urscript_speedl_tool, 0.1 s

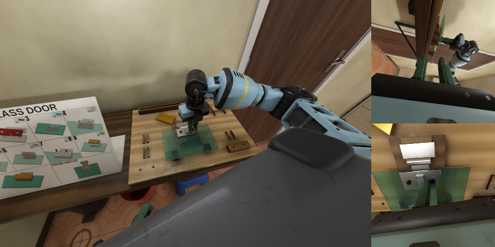R 32 416 356, -1 100 0, 92 1 40, 14. L -122 479 63, 40 0 92, -1 -100 0, 24. Base. Head -27 48. Camera 1365, 0 74 67, 100 0 0

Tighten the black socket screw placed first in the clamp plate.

speedl(in_tool([0.000, 0.000, 0.000, 0.00, 0.00, -2.22]), a=5) # right
rq_move(223) # right
speedl(in_tool([0.000, 0.000, 0.000, 0.00, 0.00, 0.00]), a=5) # left
rq_move(200) # left
set_base([0.000, 0.000, 0.00])
set_head([0.00, 0.00])
